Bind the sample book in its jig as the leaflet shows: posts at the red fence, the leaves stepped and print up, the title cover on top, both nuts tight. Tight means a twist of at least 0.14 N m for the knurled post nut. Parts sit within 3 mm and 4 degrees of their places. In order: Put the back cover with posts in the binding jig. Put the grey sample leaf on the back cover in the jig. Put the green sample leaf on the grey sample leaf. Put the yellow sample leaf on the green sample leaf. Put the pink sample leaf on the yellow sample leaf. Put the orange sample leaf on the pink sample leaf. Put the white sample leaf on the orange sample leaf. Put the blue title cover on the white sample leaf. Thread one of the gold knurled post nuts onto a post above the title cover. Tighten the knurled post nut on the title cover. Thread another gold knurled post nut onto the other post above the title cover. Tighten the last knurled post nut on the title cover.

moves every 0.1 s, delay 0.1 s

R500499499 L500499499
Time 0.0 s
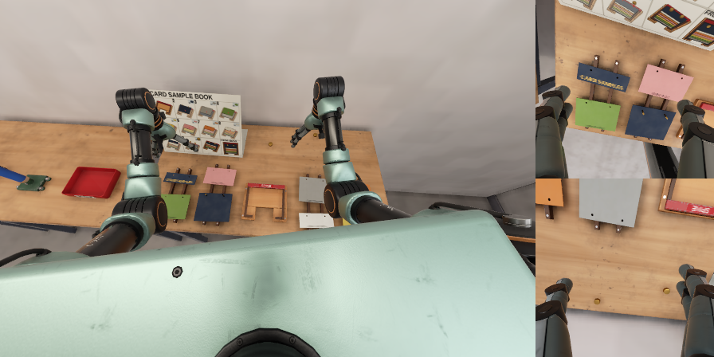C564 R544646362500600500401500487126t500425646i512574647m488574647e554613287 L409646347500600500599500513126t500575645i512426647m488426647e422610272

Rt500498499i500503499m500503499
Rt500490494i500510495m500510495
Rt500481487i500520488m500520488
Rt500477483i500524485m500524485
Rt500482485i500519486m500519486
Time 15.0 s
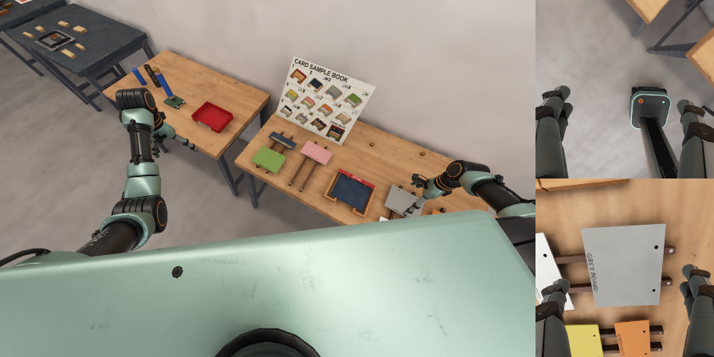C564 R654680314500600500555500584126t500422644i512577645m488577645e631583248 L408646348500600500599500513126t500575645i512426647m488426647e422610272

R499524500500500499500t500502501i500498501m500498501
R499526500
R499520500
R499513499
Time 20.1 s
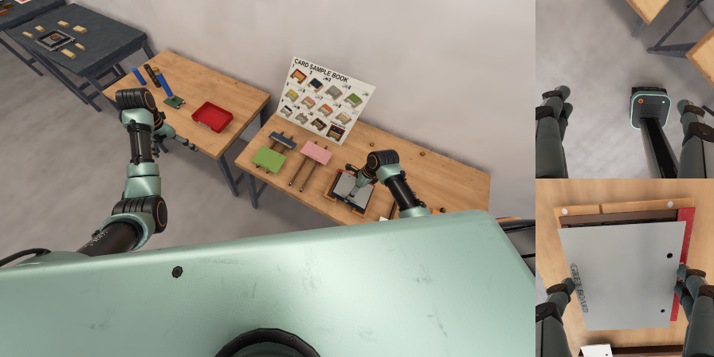C564 R596685327500600500552500585122t500430646i512569647m488569647e604613249 L408646348500600500599500513126t500575645i512426647m488426647e422610272

R500503499502500498500
R500503499
R499503499502500499500
R499503499502500499500
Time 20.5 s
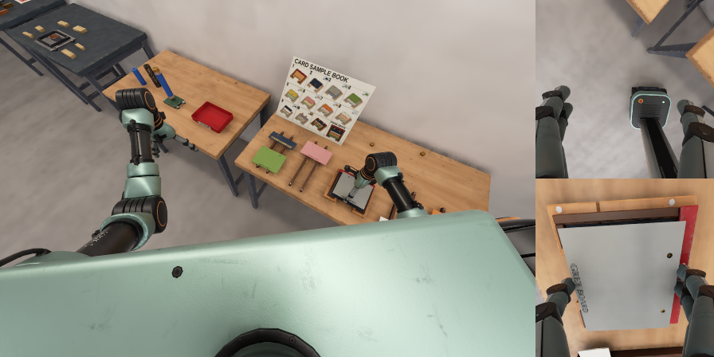C564 R596687327501600502552498585122t500430646i512569647m488569647e603614248 L408646347500600500599500513126t500575645i512426647m488426647e422610272

R500502498
hold
hold
Rt500507502i500494502m500495501
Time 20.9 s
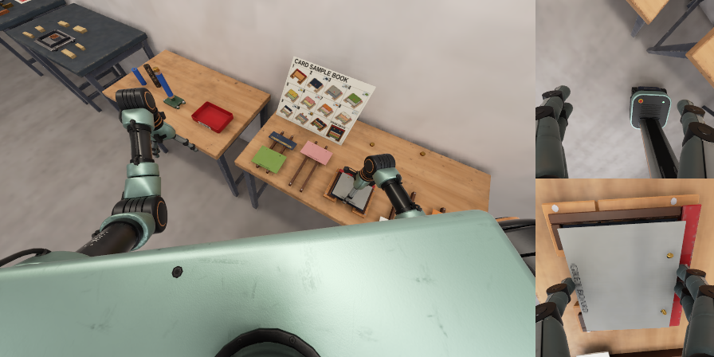C564 R596688327502600504552496585122t500430646i512569647m488569647e602615247 L408646348500600500599500513126t500575645i512426647m488426647e422610272

Rt500502501i500498501m500498501
Rt500499500i500501500m500501500
Rt500498500i500502500m500502500
Rt500497500i500503500m500503500
Rt500496500i500504500m500504499
Rt500496499i500503499
hold
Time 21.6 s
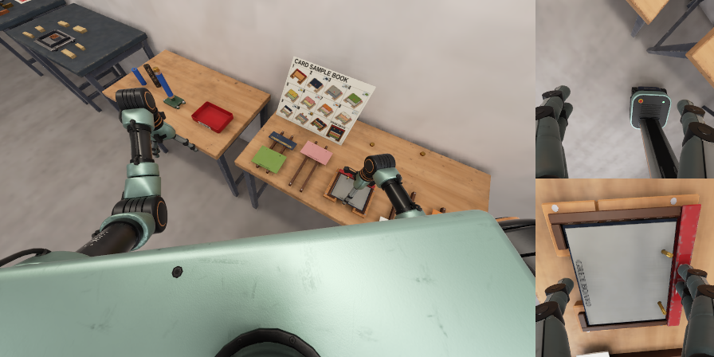C564 R596688327502600504552496585126t500425645i512574646m488574646e602615247 L408646348500600500599500513126t500575645i512426647m488426647e422610272

hold
Ri500501500m500501500
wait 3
R499497499
R499495499
R500489499
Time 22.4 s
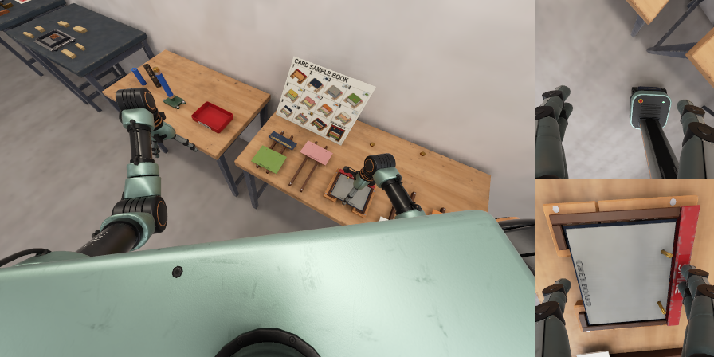C564 R596688327502600504552496585126t500423644i512575646m488576646e602615247 L408646348500600500599500513126t500575645i512426647m488426647e422610272

R498482500500499500500t500505501i500495501m500495501
R490479506t500505502i500497501m500496501
R479481512t500503500i500498500
R467488520499499500500t500503501i500498501m500499501
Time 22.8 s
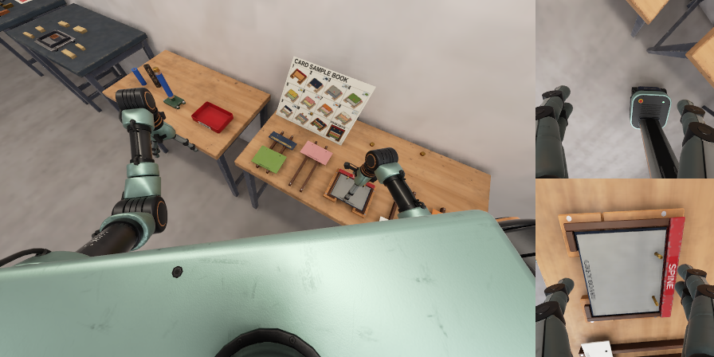C564 R593681329502600504551496586126t500428646i512572647m488572647e603614248 L408646348500600500599500513126t500575645i512426647m488426647e422610273

R459497524t500506502i500495502m500496502
R456500526499499501500t500501500i500499500m500499500
R456499526t500503501i500497501m500497501
R458499526499499500500t500506502i500495501m500495501
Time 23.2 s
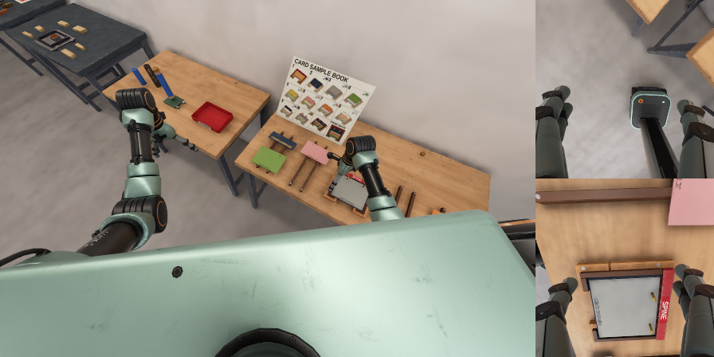C564 R575679340501600502550498586121t500431647i512569648m488569648e586621257 L409646348500600500599500513126t500575645i512426647m488426647e422610272

R459500524t500497499i500502499m500501499
R463500522500499500500m500503498
R470499518
R480499511
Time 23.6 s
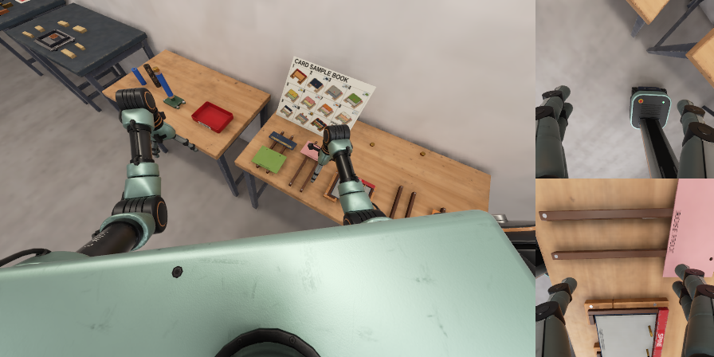C564 R560680349501600501549499587121t500430646i512569647m488569648e567622269 L409646347500600500599500513126t500575645i512426647m488426647e422610272

R487499507500499501500
hold
R500499500
hold
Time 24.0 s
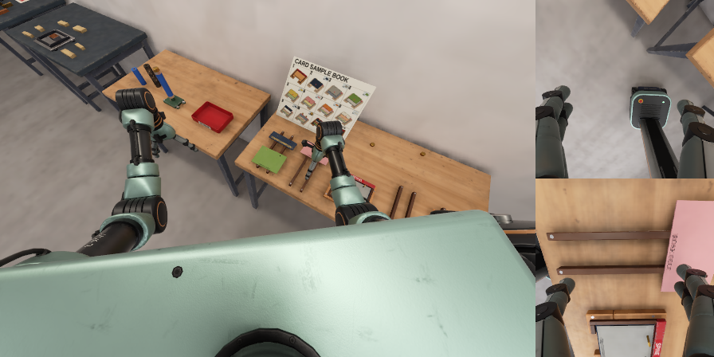C564 R553679353500600501548499588125t500428646i512571647m488571646e562621273 L409646347500600500599500513126t500575645i512426647m488426647e422610272

hold
B500501500
B503507500
B508517500
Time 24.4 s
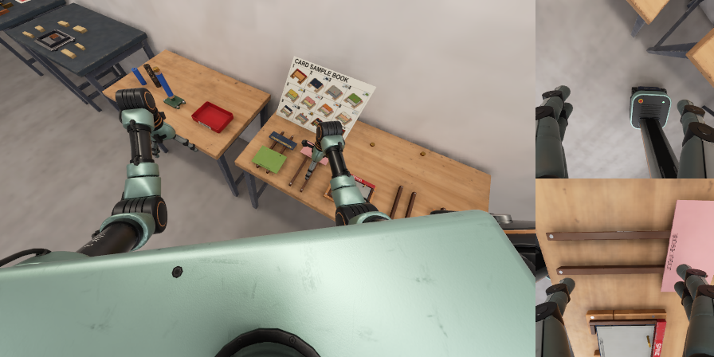C564 R553680353500600501548499588125t500428646i512571647m488571646e562621273 L409646347500600500599500513126t500575645i512426647m488426647e422610272

B514530500
B519540501
B523548501
B525555501
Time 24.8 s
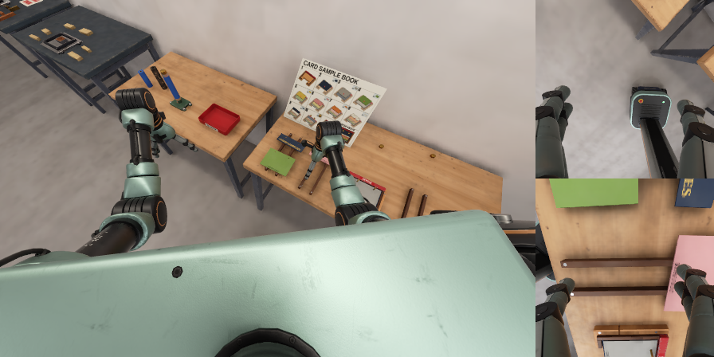C564 R552680354500600501548499588125t500428646i512571647m488571646e563621273 L408646348500600500599500513126t500575645i512426647m488426647e423610272

B526557501
B525554501
B523549501
B520543500
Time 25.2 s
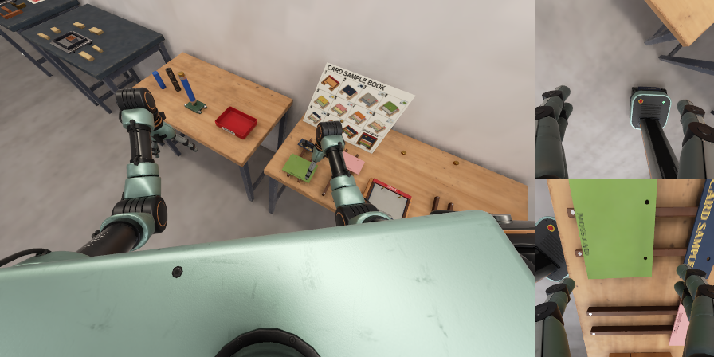C564 R554679353501600501548499588125t500428646i512571647m488571646e567621272 L409646347500600500599500513126t500575645i512426647m488426647e427610271

B516534500
B510523501
B505511501
hold
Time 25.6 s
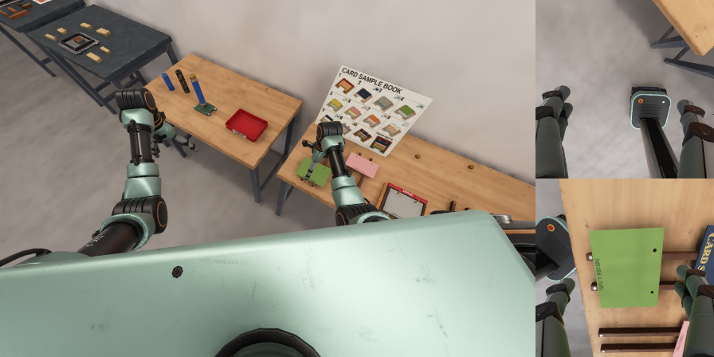C564 R554679352501600500548499588125t500428646i512571647m488571646e564621272 L409646347500600500599500513126t500575645i512426647m488426647e424610271

hold
hold
hold
hold
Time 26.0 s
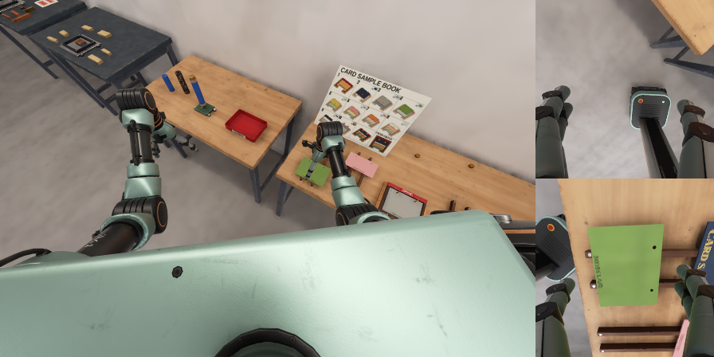C564 R553680353500600501548499588125t500428646i512571647m488571646e561621273 L408645347500600500599500513126t500575645i512426647m488426647e421610272

hold
hold
hold
hold
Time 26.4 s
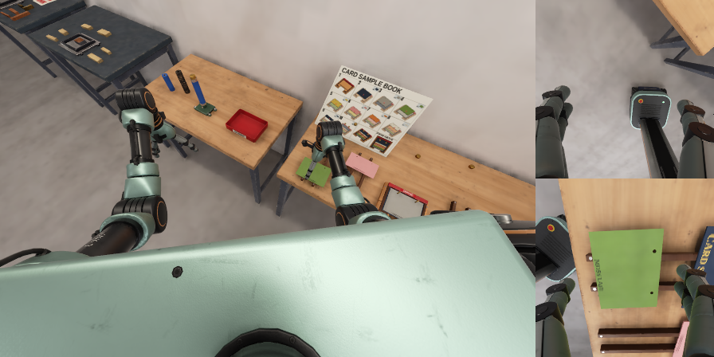C564 R554680353501600501548499588125t500428646i512571647m488571646e563621273 L409646347500600500599500513126t500575645i512426647m488426647e423610272

R507513498t500502500i500498500m500497500
R511526497t500503501i500498501m500497501
R508527498500501500500t500506501i500496501m500496501
R503520499t500501500i500499500m500499500
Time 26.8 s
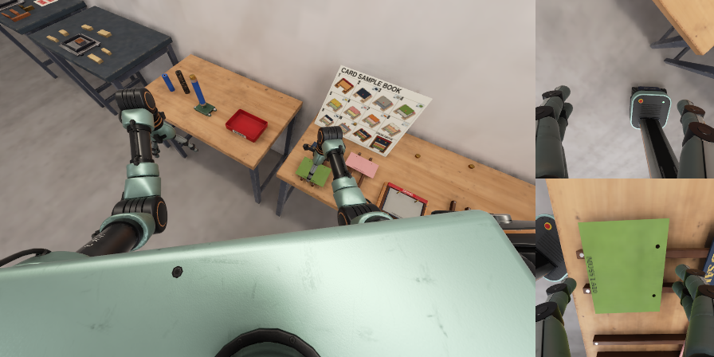C564 R556685353500600500548499588122t500430646i512569647m488569647e564621273 L409646347500600500599500513126t500575645i512426647m488426647e422610272

R501512499t500503501i500497501m500497501
R500507498t500498499i500501499m500501499
hold
Ri500501499
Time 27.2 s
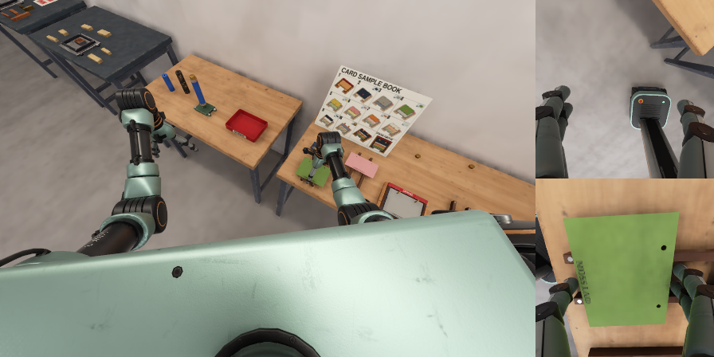C564 R557692352500600500549499587118t500432646i512567647m488567647e564621274 L409646347500600500599500513126t500575645i512426647m488426647e422610272

R500499499t500503500i500497500m500497500
Rt500505500i500490500m500495500
Rt500505500m500495500
Ri500496500m500495500
Rt500498500i500503500m500495500
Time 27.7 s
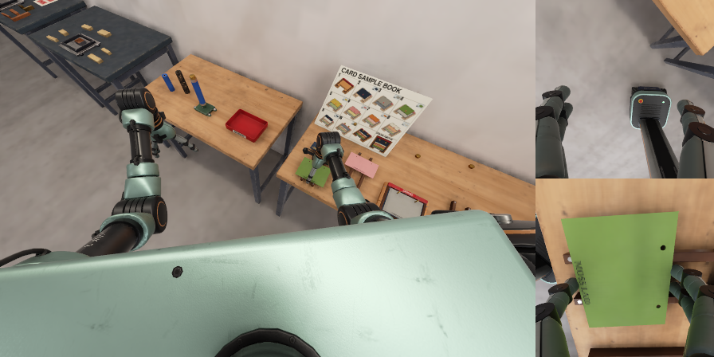C564 R557693352500600501549499587111t500434645i512562647m488563647e564621274 L409646347500600500599500513126t500575645i512426647m488426647e422610272

Rt500501501i500498501m500499501
Rt500506502i500494501m500497501
Rm500498501
R501498499m500496500
R501493499
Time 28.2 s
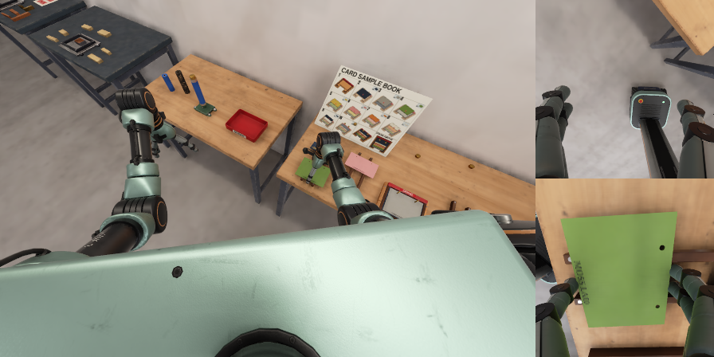C564 R557692352500600501549499587110t500434646i512561647m488562647e564621274 L409646347500600500599500513126t500575645i512426647m488426647e422610272

R501487498
R505478496t500506501m500497501
R511472493
R526478486500501500500
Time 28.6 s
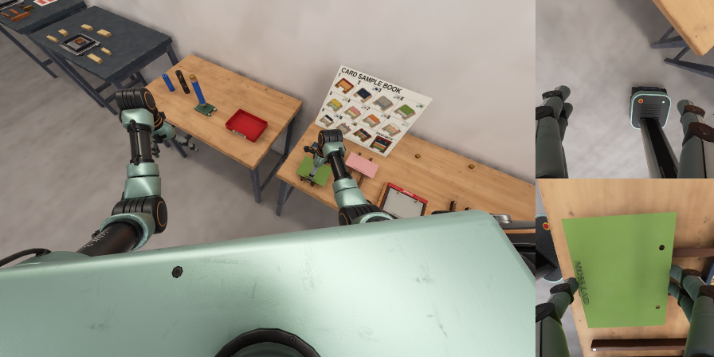C564 R558687352500600501549499587110t500434646i512561647m488561646e565621272 L409646347500600500599500513126t500575645i512426647m488426647e422610272

R539490478
R546497475
R548500474
R547501474
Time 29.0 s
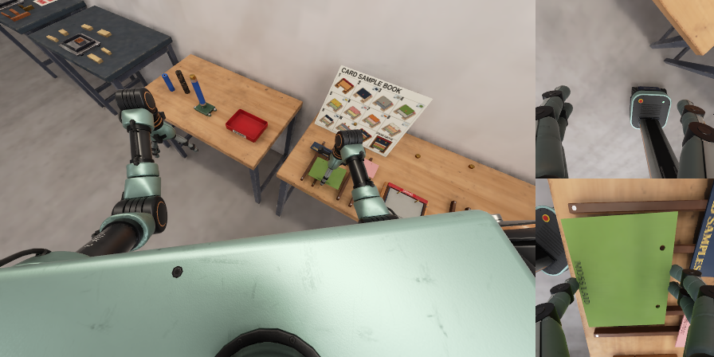C564 R573681344501600501550499587110t500434646i512561647m488562647e579621264 L409646347500600500599500513126t500575645i512426647m488426647e422610272

R546500475499501500500
R546500475
R546500474
R547500473
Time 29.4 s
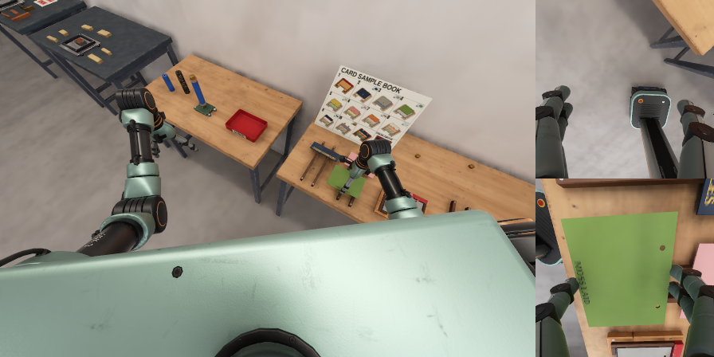C564 R590682335500600500550500586110t500434646i512561647m488562647e599615255 L408646347500600500599500513126t500575645i512426647m488426647e422610272

R546500474
R546500474500501501500
R546500475
R546500475
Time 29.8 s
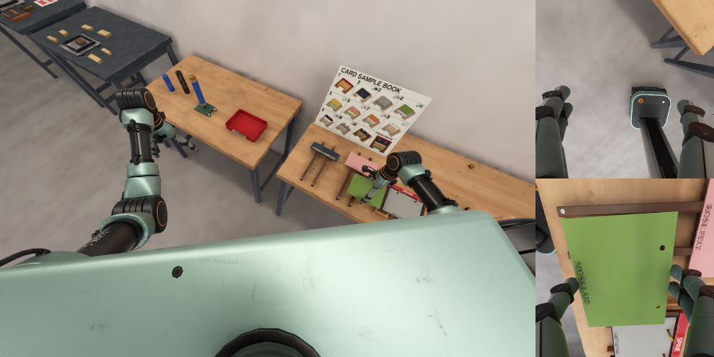C564 R613683323500600500551500586110t500434646i512561647m488562647e618602246 L408646348500600500599500513126t500575645i512426647m488426647e422610272

R546499474
R544499474500501500500
R543500475
R538499478
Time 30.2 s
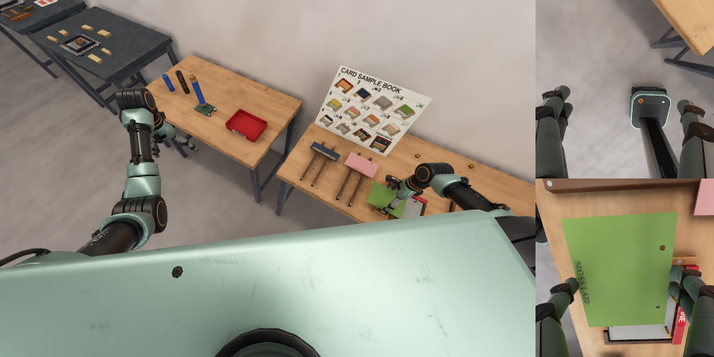C564 R634683313499600500552500586110t500434646i512561647m488562647e630586243 L408646348500600500599500513126t500575645i512426647m488426647e422610272

R528499484
R518499489500500499500
R509499493
R504498496
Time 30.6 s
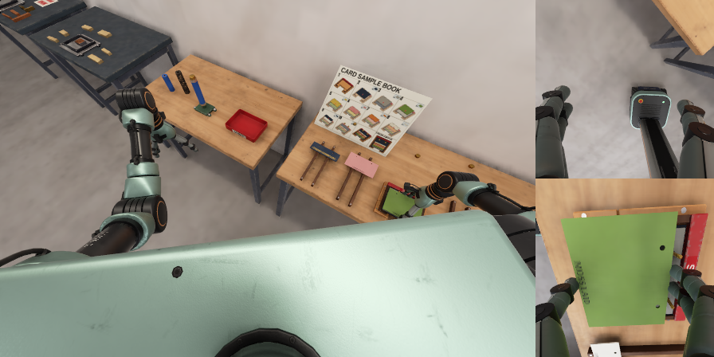C564 R647683306499600500552500585110t500434646i512561647m488562647e633578243 L408646348500600500599500513126t500575645i512426647m488426647e422610273

R501498498
hold
hold
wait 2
R498498499
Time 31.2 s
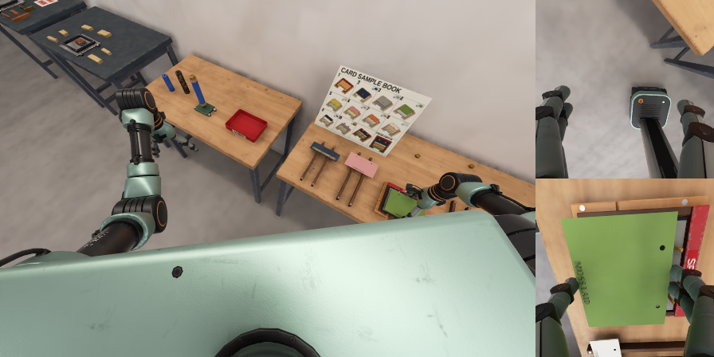C564 R649683305500600500552500585110t500434646i512561647m488562647e634577243 L408646348500600500599500513126t500575645i512426647m488426647e422610273

hold
R498498499
hold
hold
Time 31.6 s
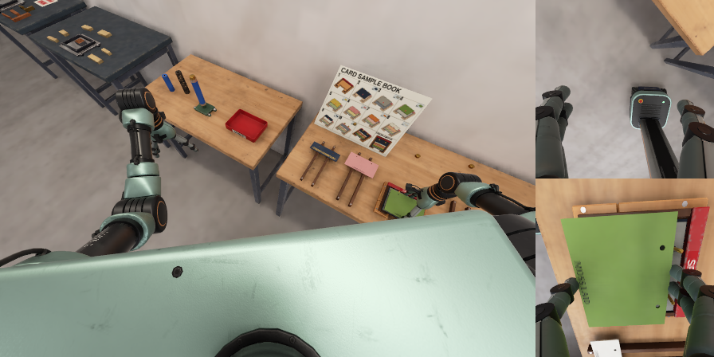C564 R648683305500600500552500585110t500434646i512561647m488562647e634577243 L408646348500600500599500513126t500575645i512426647m488426647e422610272

R505499503t500506501i500493501m500495501
R510499508t500509501i500491501m500493501
R509500508500501500500
R507501506t500510502i500491501m500492501
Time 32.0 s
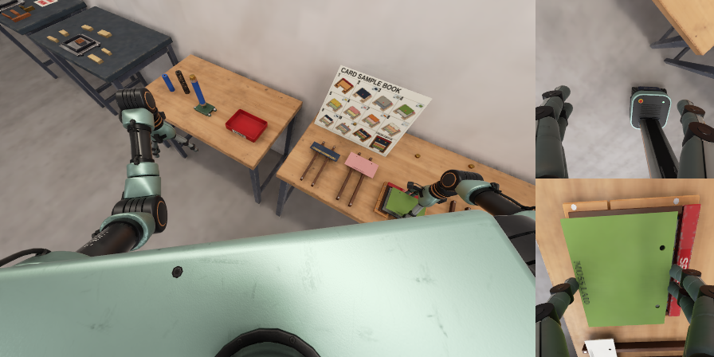C564 R651683308500600500552500585109t500434646i512561647m488561647e633580244 L408646348500600500599500513126t500575645i512426647m488426647e422610273

R506502504m500493501
R504501503
R502502502
R501502500
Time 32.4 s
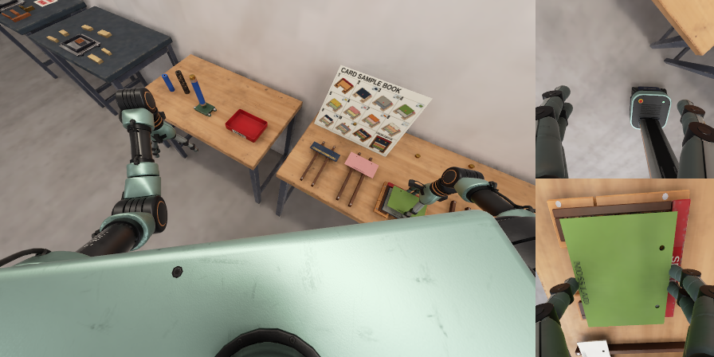C564 R653685310500600500553500585109t500434646i512560647m488561647e630584246 L408646348500600500599500513126t500575645i512426647m488426647e422610272

R499502499501500500500
R499502498
R499502498501500499500
R499502499502500499500
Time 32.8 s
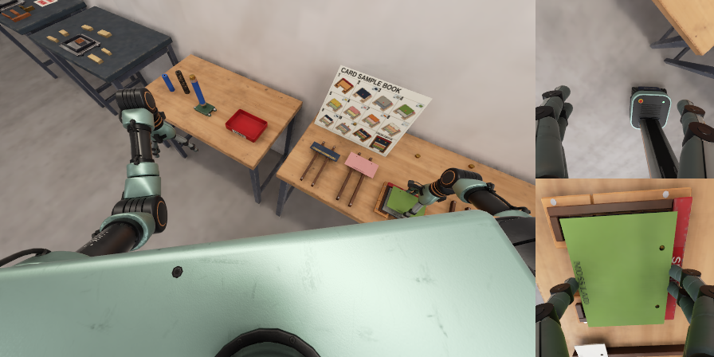C564 R654686310500600500553500585109t500434646i512560647m488561647e629586246 L408646348500600500599500513126t500575645i512426647m488426647e422610272

R499503499502500499500
R499503499502500499500
R499501499501500499500
hold
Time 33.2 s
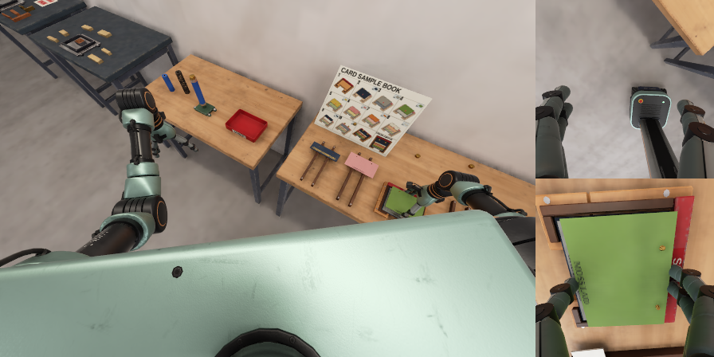C564 R654688310501600503553497585109t500434646i512560647m488561647e629587245 L408646348500600500599500513126t500575645i512426647m488426647e422610272

hold
Rt500508501i500493501m500495501
Rt500503500i500498500m500498500
Rt500499500i500501500m500501500
Rt500498500i500502500m500502500
Rt500497500i500503500m500503500
Rt500496500i500504500m500504500
